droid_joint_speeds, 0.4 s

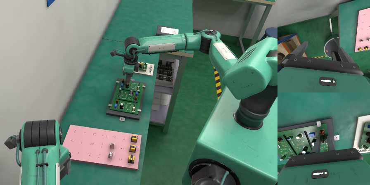R joints 86 55 -93 94 -93 84 17, 619 -348 37, 1 -1 -100, 37 -93 1, 22. L joints 109 75 -90 122 104 -103 49, 440 375 223, 0 0 -100, 0 -100 0, 110. Torso joints 543. Camera 109 632 915, 31 -69 -65, -86 -49 11

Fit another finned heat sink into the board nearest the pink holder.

[0.07, 0.01, 0.04, 0.03, 0.05, 0.10, 0.00, 0.80, 0.00, 0.00, 0.00, 0.00, 0.00, 0.00, 0.00, 0.00, 0.000]
